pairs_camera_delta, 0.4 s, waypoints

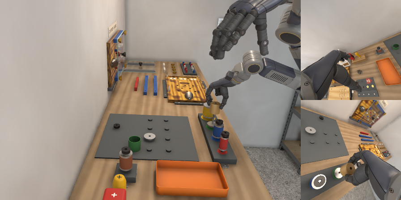R 279 18 1065, -3 91 41, -68 -32 66, 36, tips 15 22 124, 24 73 125, 6 73 125, -10 43 56, -22 41 51. L 190 -104 529, -3 91 41, 97 -7 23, 96, tips 15 12 123, 21 -106 124, 4 -106 125, -13 -107 122, -28 -104 102. Base. Camera 574, 4 -91 -41

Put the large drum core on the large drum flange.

R: position x=-1 y=+34 z=+14 grip=-14 thumb thumb_x=+1 thumb_y=+13 thumb_z=-3 index index_x=-1 index_y=-7 index_z=-1 middle middle_x=+0 middle_y=-7 middle_z=-2 ring ring_x=+0 ring_y=+0 ring_z=+0 little little_x=+1 little_y=-2 little_z=+1 | L: position x=+0 y=+0 z=+0 rotation rx=+0.0 ry=+0.0 rz=+0.1 | base forward=-1 left=+0 turn_left=+0.0
